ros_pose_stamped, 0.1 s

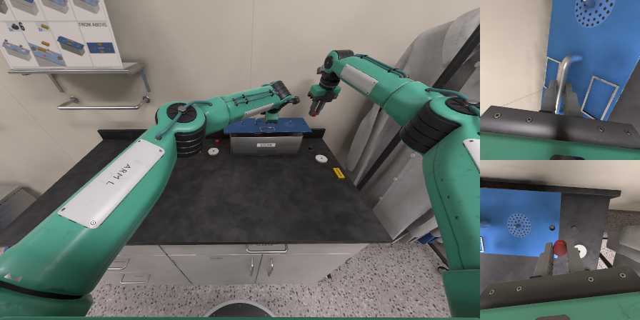R 831 -339 215, 18 4 -98, 25 -97 0, 21. L 850 -131 174, 64 2 -76, -76 -1 -64, 11. Base. Head 0 41. Camera 142 -2 536, 75 0 -66, 0 -100 0
right_pose: {position: {x: 0.8313, y: -0.3392, z: 0.2149}, orientation: {x: -0.988, y: -0.127, z: -0.092, w: 0.011}}
right_gripper: {position: 0.0211}
left_pose: {position: {x: 0.8502, y: -0.1309, z: 0.1740}, orientation: {x: -0.668, y: 0.660, z: -0.237, w: 0.249}}
left_gripper: {position: 0.0113}
base: {forward: 0.0000, left: 0.0000, turn_left: 0.000}
head: {pan: 0.002, tilt: 0.720}

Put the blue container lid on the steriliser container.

right_pose: {position: {x: 0.8311, y: -0.3394, z: 0.2150}, orientation: {x: -0.988, y: -0.127, z: -0.092, w: 0.010}}
right_gripper: {position: 0.0152}
left_pose: {position: {x: 0.8507, y: -0.1293, z: 0.1711}, orientation: {x: -0.666, y: 0.661, z: -0.239, w: 0.250}}
left_gripper: {position: 0.0058}
